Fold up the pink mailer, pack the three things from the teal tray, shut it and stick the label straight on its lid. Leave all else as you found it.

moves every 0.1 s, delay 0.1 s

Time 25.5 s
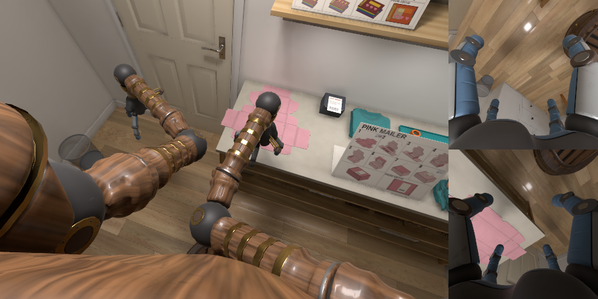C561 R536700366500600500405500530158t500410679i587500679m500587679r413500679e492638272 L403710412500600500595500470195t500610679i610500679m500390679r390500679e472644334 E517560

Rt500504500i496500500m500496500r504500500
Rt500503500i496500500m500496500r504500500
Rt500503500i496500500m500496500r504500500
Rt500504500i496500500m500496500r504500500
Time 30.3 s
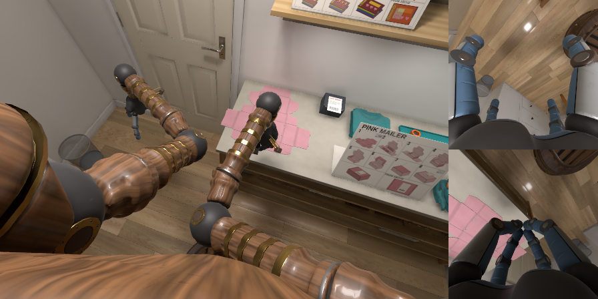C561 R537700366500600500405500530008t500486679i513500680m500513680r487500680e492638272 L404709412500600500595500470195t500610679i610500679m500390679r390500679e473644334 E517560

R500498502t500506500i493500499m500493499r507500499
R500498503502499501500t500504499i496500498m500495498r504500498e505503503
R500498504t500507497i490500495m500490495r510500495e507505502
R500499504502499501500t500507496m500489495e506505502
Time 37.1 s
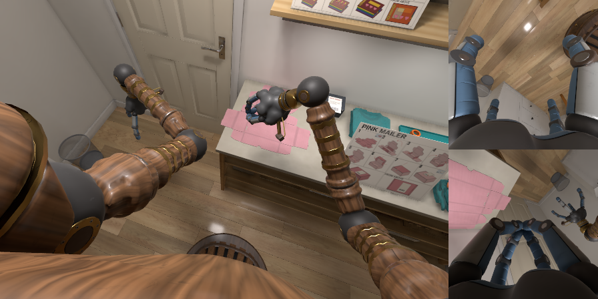C561 R527658379455580539432440543005t500486678i511499679m499511679r488498679e598658272 L403709412500600500595500470195t500610679i610500679m500390679r390500679e472644334 E517560

R521510489495511498500e527490495
R522511489496510498500e526490493
R524511489496510498500e526490491
R525510488497509498500e524491490
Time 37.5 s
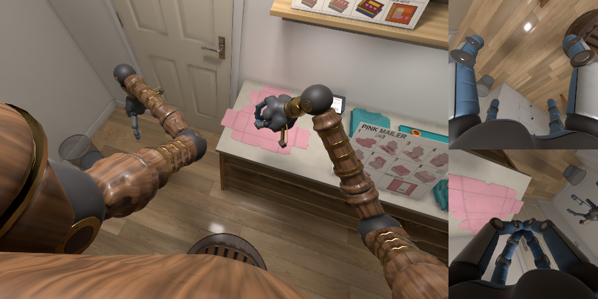C561 R537664375464584541439446557005t500486678i511499679m499511679r488498679e609654269 L403709412500600500595500470195t500610679i610500679m500390679r390500679e472644334 E517560

R526509487497507498500e523492488
R527507486498506498500e521492487
R528505487498506499500e520493485
R527504487498505499500e518494484
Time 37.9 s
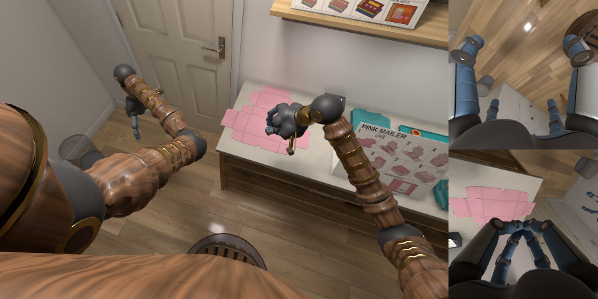C561 R548668370471586543444449566005t500486678i511499679m499511679r488498679e619651262 L403709412500600500595500470195t500610679i610500679m500390679r390500679e472644334 E517560

R526503487499504499500e517494484
R526503486499503499500e515495482
R525502486499502499500e514495482
R524501486500502499500e513495482
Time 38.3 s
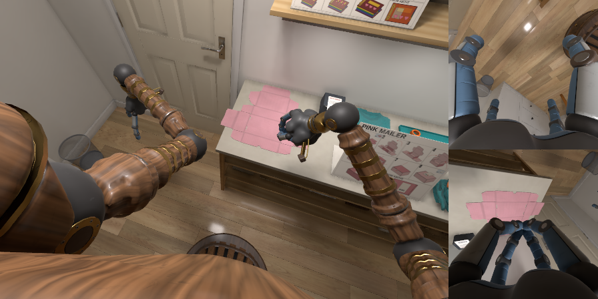C561 R560669365475587543448450570005t500486678i511499679m499511679r488498679e626650253 L403709412500600500595500470195t500610679i610500679m500390679r390500679e471644334 E517560

R524502486500503499500e512496482
R523501485499503500500e510496482
R521501484499502500500e509496482
R519502484499502500500e509496482
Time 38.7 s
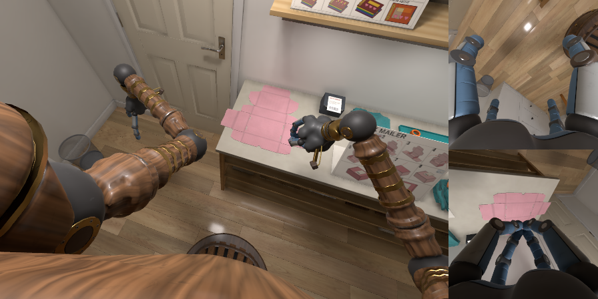C561 R571670359477587544451451572005t500486678i511499679m499511679r488498679e630648243 L403709412500600500595500470195t500610679i610500679m500390679r390500679e471644334 E517560

R518502485499502500500e508496483
R518501485499503500500e507496483
R516502484e506497483
R515502484499502500500e505497483
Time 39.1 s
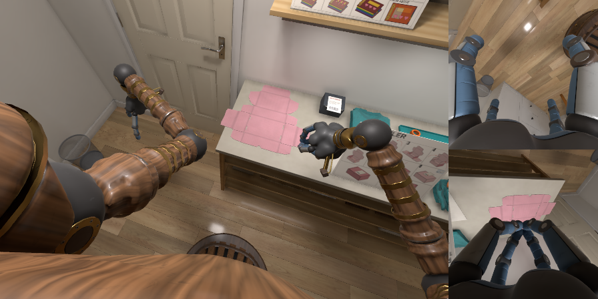C561 R579671353479587544454451574005t500486678i511499679m499511679r488498679e634647234 L403709412500600500595500470195t500610679i610500679m500390679r390500679e471644334 E517560

R514502484499502500500e504497483
R514501484499502500500e503497484
R512501485499502500500e503497484
R511501485499502500500e503497485
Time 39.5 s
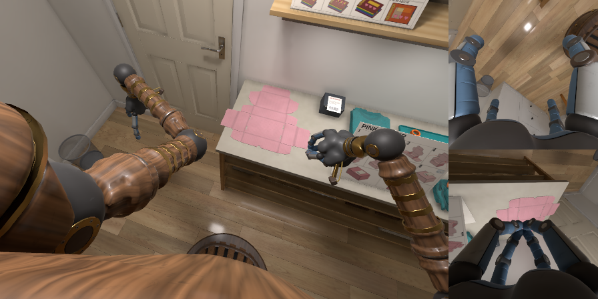C561 R585672346480587544456452576005t500486678i511499679m499511679r488498679e635646225 L403709412500600500595500470195t500610679i610500679m500390679r390500679e471644334 E517560

R510502485499502500500e502497485
R510502486499502500500
R509501486
R507501486499502500500
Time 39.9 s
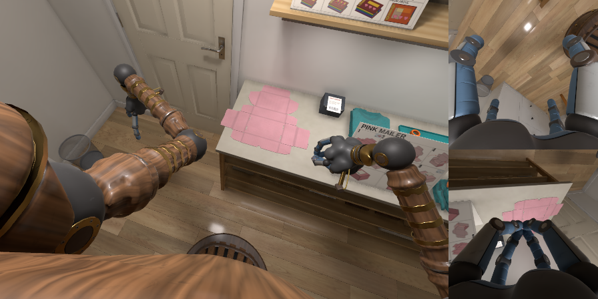C561 R590673340481588544458452577005t500486678i511499679m499511679r488498679e636645217 L403709413500600500595500470195t500610679i610500679m500390679r390500679e471644334 E517560

R507501487
R506501487499501501500t500503499
R506501488499502501500
R506501489
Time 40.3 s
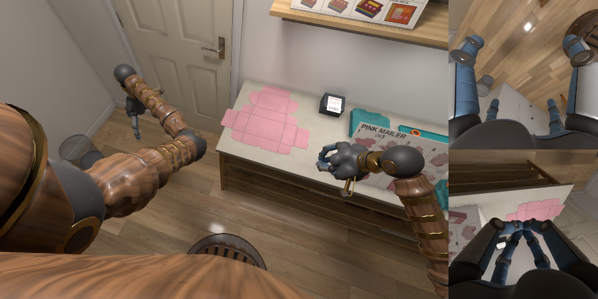C561 R593674335481588543461453579005t500486678i511499679m499511679r488498679e635644210 L403709413500600500595500470195t500610679i610500679m500390679r390500679e471644334 E517560

R505501489500501500500
R504501489500501500500
R503500490500501501500
R502500491499501501500
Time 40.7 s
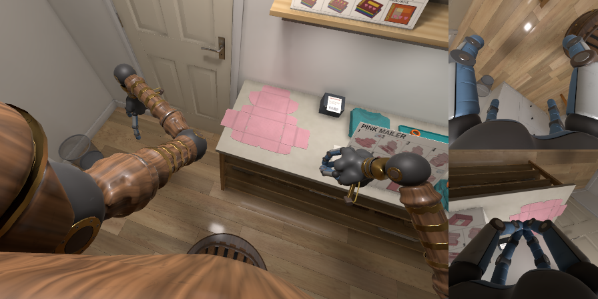C561 R596675330482588544463453580005t500486678i511499679m499511679r488498679e634644204 L403709413500600500595500470195t500610679i610500679m500390679r390500679e471644334 E517560

R502500492499501500500
R502501493500501500500
R502500493
R501500494500501500500
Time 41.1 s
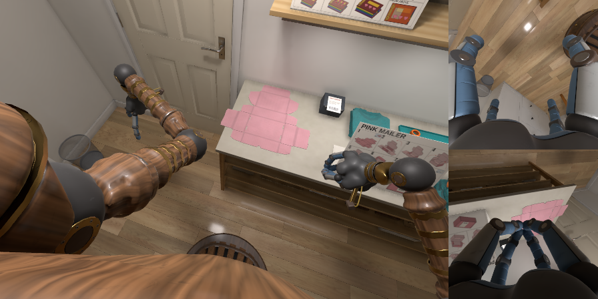C561 R597675327482588544464453580005t500486678i511499679m499511679r488498679e634643200 L403709413500600500595500470195t500610679i610500679m500390679r390500679e471644334 E517560

R501500494499501500500
R501500495
R501499496
R500499497500500501500
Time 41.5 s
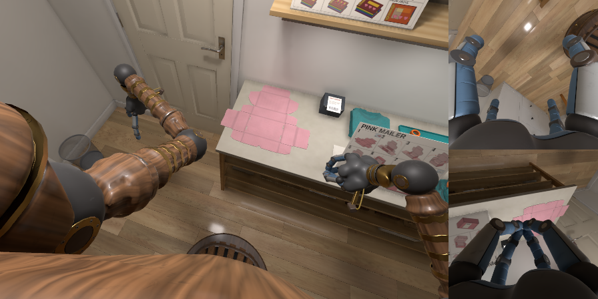C561 R598675326482588543465453581005t500486678i511499679m499511679r488498679e633643198 L403709413500600500595500470195t500610679i610500679m500390679r390500679e471644335 E517560

R499500497
hold
R500499498
R500499499
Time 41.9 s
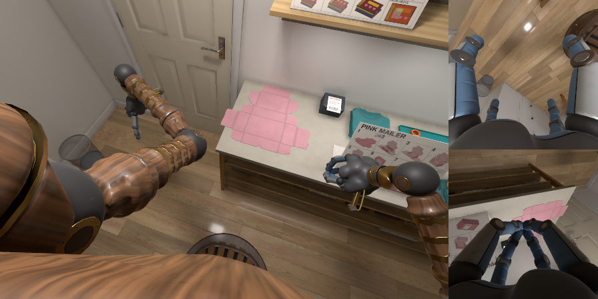C561 R598675325481588543465453581005t500486678i511499679m499511679r488498679e633642197 L403709413500600500595500470195t500610679i610500679m500390679r390500679e471644335 E517560

hold
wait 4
R498499499
hold
hold
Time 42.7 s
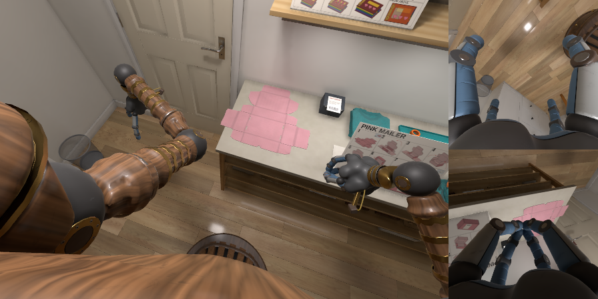C561 R598675325481588543465453581005t500486678i511499679m499511679r488498679e633642197 L403709413500600500595500470195t500610679i610500679m500390679r390500679e471644335 E517560

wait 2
L498499499
L496498499
L494497499501499501500
L491497499501498502500e494504498
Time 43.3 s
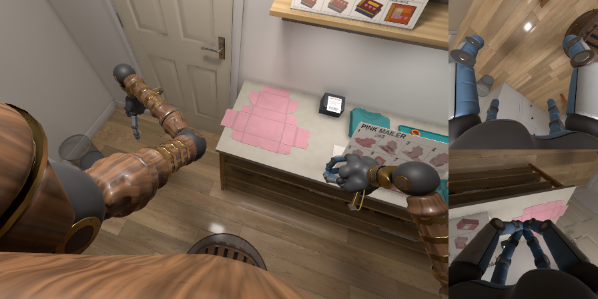C561 R598675325481588543465453581005t500486678i511499679m499511679r488498679e633642197 L402709413500600500596500470195t500610679i610500679m500390679r390500679e471644335 E517560

L488496500501498502500e491505498
L486495500502498502500e491504499
Rm500496498 L485494500502498502500e491504498
L483494499502498503500e489506497
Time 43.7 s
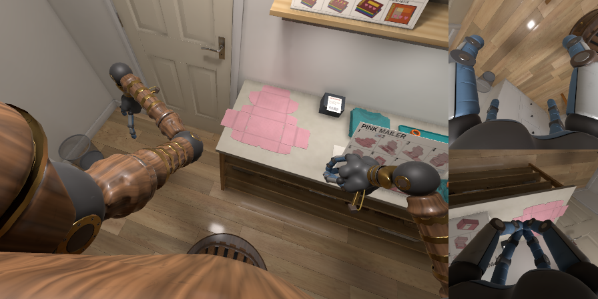C561 R598675325481588543465453581005t500486678i511499679m499511679r488498679e633642197 L397707413496600502596504473195t500610679i610500679m500390679r390500679e468646334 E517560

L481494499503497503500e488506496
L481493499503497503500e487507495
L480493498503497504500e485508494
L479493498503497504500e485508493
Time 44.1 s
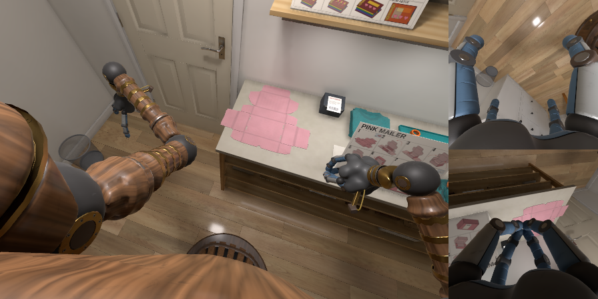C561 R598675325481588543465453581005t500487678i511499679m500511679r488498679e633642197 L389704413491599505597510478195t500610679i610500679m500390679r390500679e463649332 E517560

L479492498503497504500e484508492
L480493497503497504500e483509490
L482494496503497504500e483510489
L482495495503497504500e483511487
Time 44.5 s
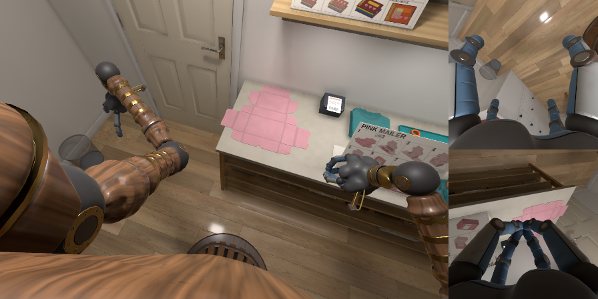C561 R598675325481588543465453581005t500487678i511499679m500511679r488498679e633642197 L380701413485598509597516483195t500610679i610500679m500390679r390500679e456653328 E517560

L484496494503498504500e483511486
L486497494504498503500e483511484
L488499493504498503500e483511483
L491501491503498502500e484511482
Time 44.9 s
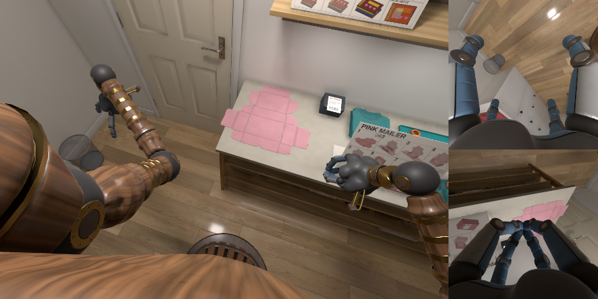C561 R598675325481588543465453581005t500487678i511499679m500511679r488498679e633642197 L373700411479597512597523488195t500610679i610500679m500390679r390500679e448658322 E517560

L496503491502499501500e485511481
L500504492502500501500e486511480
L506506494502501500500e488510479
L514507497502504499500e489508481
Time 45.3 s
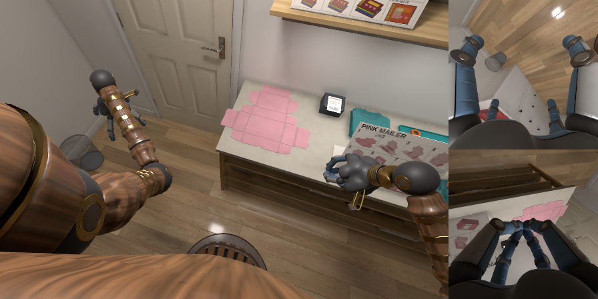C561 R598675325481588543465453581005t500487678i511499679m500511679r488498679e634642197 L372701408477596515596525489195t500610679i610500679m500390679r390500679e442662313 E517560

L522506502502508497500e491506484
L531504507501513496500e493504489
L539502514501519495500e494502495
L548499519501524495500e494500500
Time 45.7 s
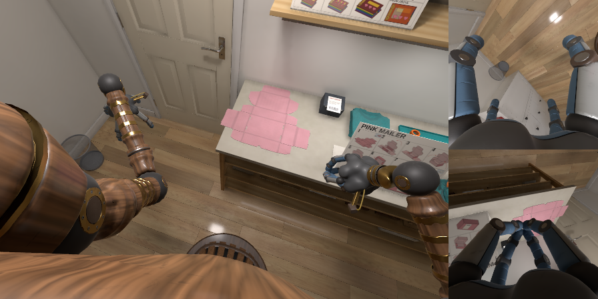C561 R598675325481588543465453581005t500487678i511499679m500511679r488498679e634642197 L384704410483597520594522475195t500610679i610500679m500390679r390500679e438666306 E517560

L555494523500529495500e494497506
L561490525500534494500e494494512
Rm499496498 L564487524501538494500e494493515
L565486520502540495500e493492515
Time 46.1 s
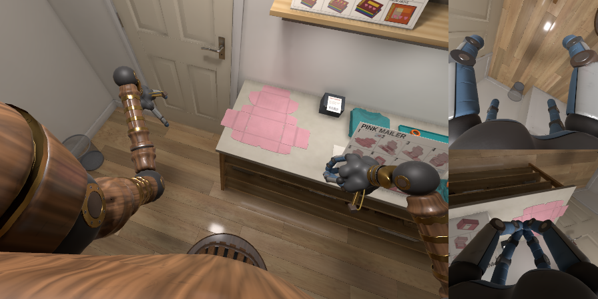C561 R598675325481588543465453581005t500487678i511499679m500511679r488498679e633642197 L410701421501597524574515435195t500610679i610500679m500390679r390500679e435665307 E517560

L565485515502541495500e492491516
L563486509502541496500e491491517
L560488503502541496500e491491516
L557490497501541495500e491490516
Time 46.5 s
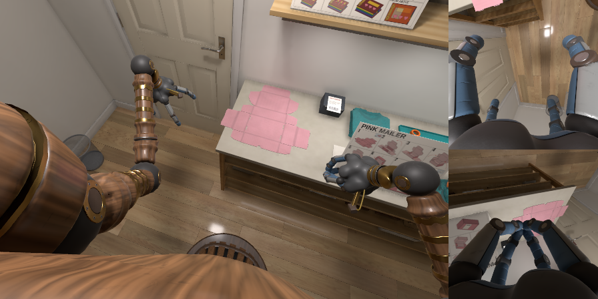C561 R598675325481588543465453581005t500487678i511499679m499511679r488498679e633642197 L439696426519596519523515404195t500610679i610500679m500390679r390500679e432662313 E517560

L553492491501541495500e490490515
L549494486501541495500e489490514
Ri497500498 L544495482501540495500e489490513
L538494480501539495500e488489513
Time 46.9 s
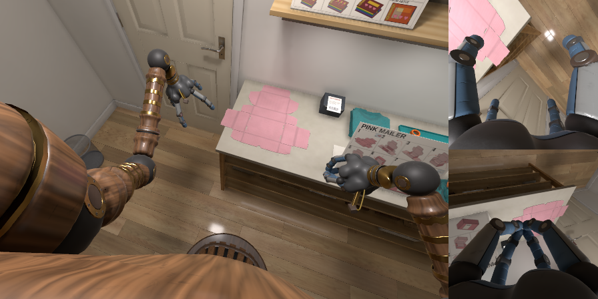C561 R598675325481588543465453581005t500487678i511499679m499511679r488498679e633642197 L463693421532595504463516408195t500610679i610500679m500390679r390500679e428658319 E517560

L533493479502537495500e487489513
L527490481504536495500e486488514
Ri496500498 L523486484505535496500e485486515
L519481487507533497500e483484516
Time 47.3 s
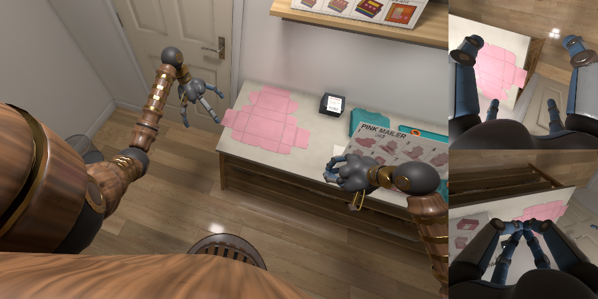C561 R598675325481588543465453581005t500487678i511499679m499511679r488498679e633642197 L477691412535593489421523443195t500610679i610500679m500390679r390500679e422654323 E517560

L516477491510532498500e482482516
L514474493512532499500e481481517
L513472493513531500500e480479517
L511474491513530501500e479479515
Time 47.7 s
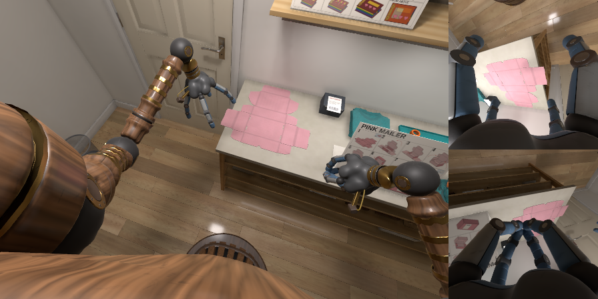C561 R598675325481588543465453581005t500487678i511499679m499511679r488498679e633642197 L484681408530595488405529491195t500610679i610500679m500390679r390500679e415647329 E517560

L510476488513529502500e479478514
L509480485512528502500e479479512
L507484483510527502500e480479511
L505488479508527503500e481479510
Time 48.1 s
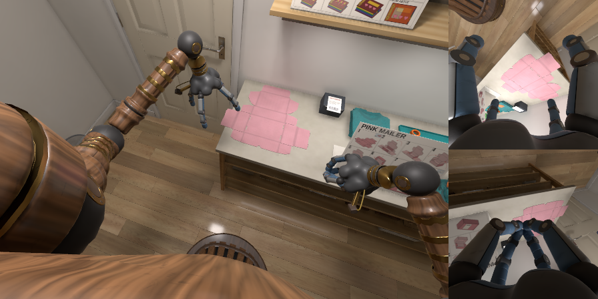C561 R598675325481588543465453581005t500487678i511499679m499511679r488498679e633642197 L489672403523597495411523539195t500610679i610500679m500390679r390500679e405638335 E517560

L503492477507526503500e481479508
L501495475506524503500e482480506
L498498474504523503500e483481505
L496500473502522503500e484482505
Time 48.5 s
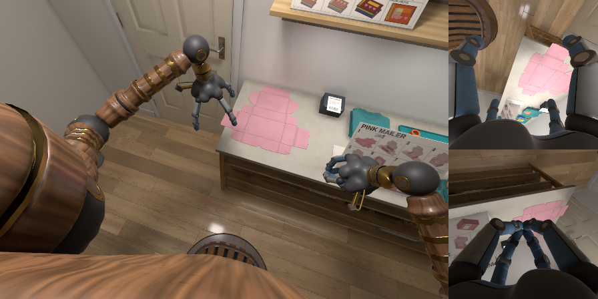C561 R598675325481588543465453581005t500487678i511499679m499511679r488498679e633642197 L490669393516599499432512572195t500610679i610500679m500390679r390500679e396630338 E517560

L494502473502521503500e485483504
L494503473501520503500e486484503
L492504473500518503500e488484503
L491505474499516503500e489485503
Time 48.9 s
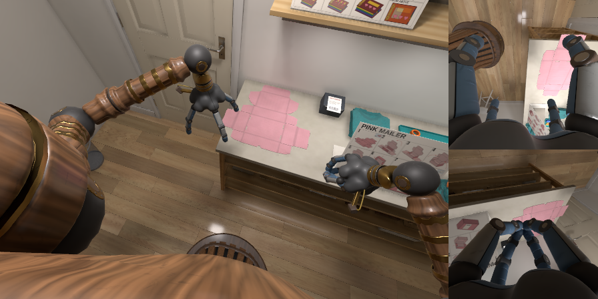C561 R598675325481588543465453581005t500487678i511499679m499511679r488498679e633642197 L487671381510599497458507590195t500610679i610500679m500390679r390500679e388622339 E517560

L491505476499514503500e490486502
L491504477499513503500e491488501
L491504479498512502500e492489501
L492504481498511502500e493491501
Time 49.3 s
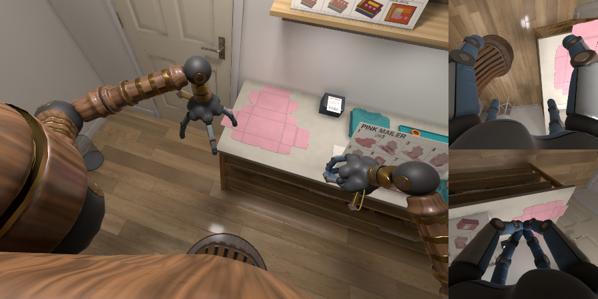C561 R598675325481588543465453581005t500487678i511499679m499511679r488498679e633642197 L483673370505600495478506597195t500610679i610500679m500390679r390500679e383616339 E517560

L492503483498509502500e494492501
L493502485498507501500e495493500
L494502488499506501500e496494500
L495502491499505501500e498495501
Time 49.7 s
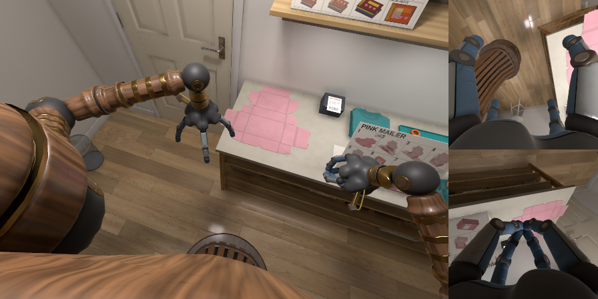C561 R598675325481588543465453581005t500487678i511499679m499511679r488498679e633642197 L480675364502600492491508599195t500610679i610500679m500390679r390500679e380612339 E517560

L497501493e499497501
L498500496499501500500e500499501
hold
L499499499
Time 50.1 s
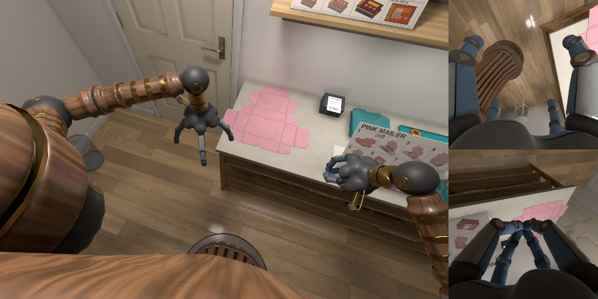C561 R598675325481588543465453581005t500487678i511499679m499511679r488498679e633642197 L479675362501600491495509599195t500610679i610500679m500390679r390500679e378611339 E517560

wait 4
L499500499
hold
L499500499
hold
hold
hold
R499502499i495499498 L499502499
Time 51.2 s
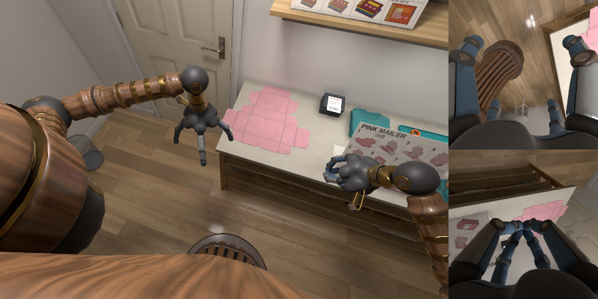C561 R598675325481588543465453581005t500487678i511499679m499511679r488498679e633642197 L479675362501600491495509599195t500610679i610500679m500390679r390500679e378611338 E517560

R499508499e499510502 L499508499e501508501
R500514499e499518503 L500514499e501516502
R500520499e500522502 L500520499e502521501
R500524499e499521500 L500524499e501522500
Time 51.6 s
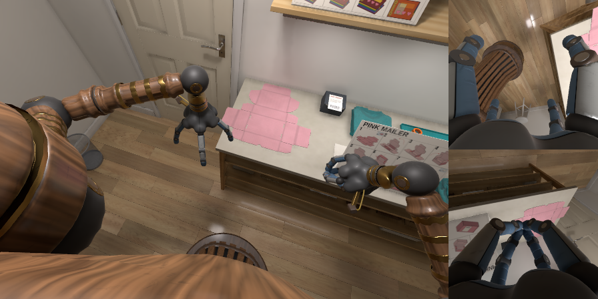C561 R598676325481588543465453581005t500486678i511498679m499511679r488498679e633642197 L479676362501600491495509599195t500610679i610500679m500390679r390500679e378610338 E517560

R500524499e499521500 L499524499e501522500
R499521499e500520502 L499521499e501521501
R499519499e501520502 L500519499e501520501
R499519499i496500497e501520502 L500519499e502520501
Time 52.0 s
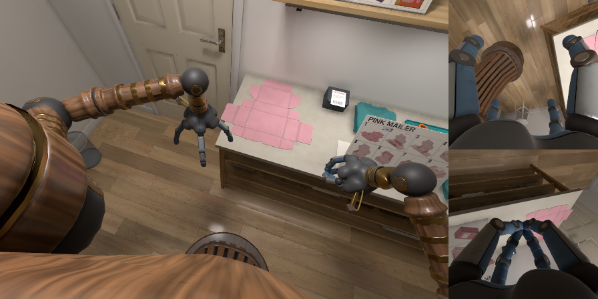C561 R598677325481588543465453581005t500486678i511498679m499511679r488498679e633642197 L478677362501600491495509599195t500610679i610500679m500390679r390500679e378610338 E517560

R500519499e500520502 L500519499e501520501
R500518499e501520502 L500517499e501519501
R500518498i496500498e501520502 L500518499e501519501
R499519498e501521502 L499519499e501520501
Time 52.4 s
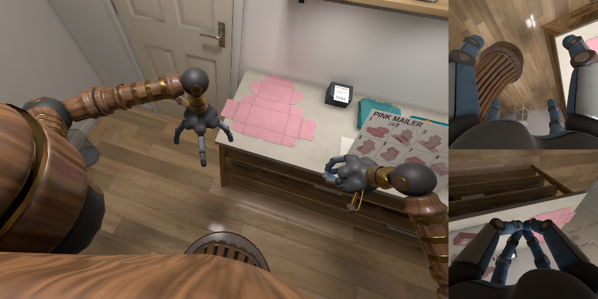C561 R598677325481588543465453581005t500487678i511499678m499511679r488498679e633642197 L479677362501600491495509599195t500610679i610500679m500390679r390500679e378610338 E517560

R499521499e500522502 L499521499e501521501
R499520499e500521502 L500520499e501521501
R500517499e501520503 L500517499e501519502
R500511499e503518504 L500511499e501516503
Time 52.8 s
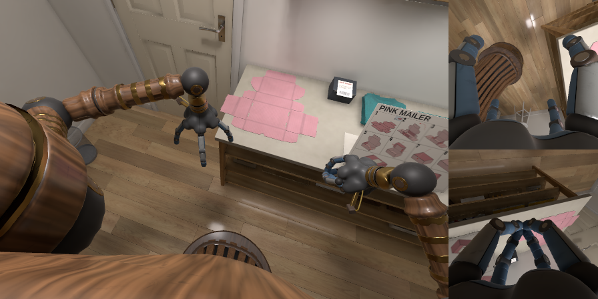C561 R598677325481588543465453581005t500487678i511499679m499511679r488498679e633642197 L479677362501600491495509599195t500610679i610500679m500390679r390500679e378610338 E517560

Le501508502
hold
hold
hold
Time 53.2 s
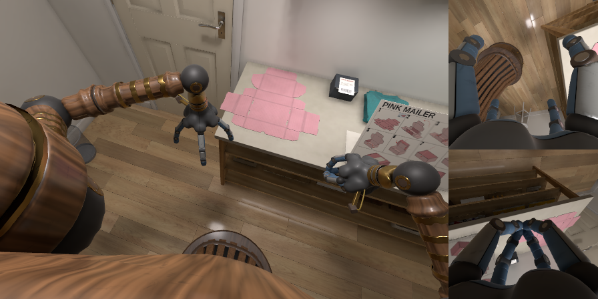C561 R598675325481588543465453581005t500487678i511499679m499511679r488498679e633643197 L479675362501600491495509599195t500610679i610500679m500390679r390500679e378611339 E517560

L499500499
hold
E490499
E468496
E443492
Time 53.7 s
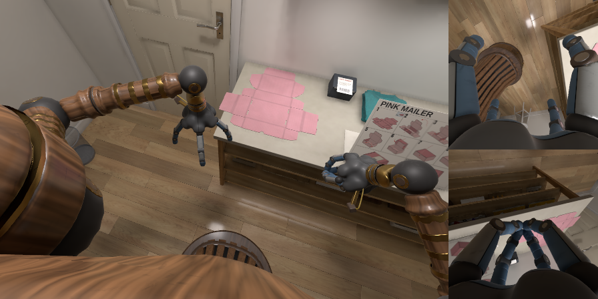C560 R596675327480588543464453580005t500487678i511499679m499511679r488498679e634643200 L476675361501600491493509599195t500610679i610500679m500390679r390500679e376611336 E516560

E433491
E445492
hold
hold
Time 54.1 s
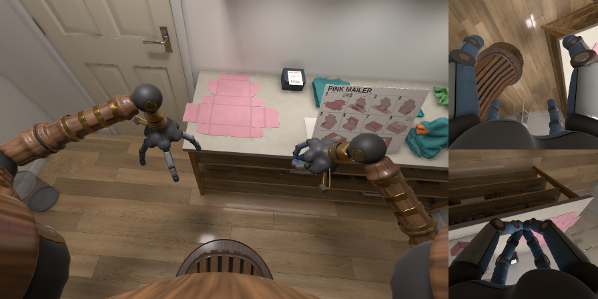C558 R569676348470588536445453569005t500487678i511499679m499511679r488498679e638643234 L445676351503600492468509594195t500610679i610500679m500390679r390500679e354611301 E502558

hold
hold
hold
hold
Ri495499498
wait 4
R499500501 L500500501
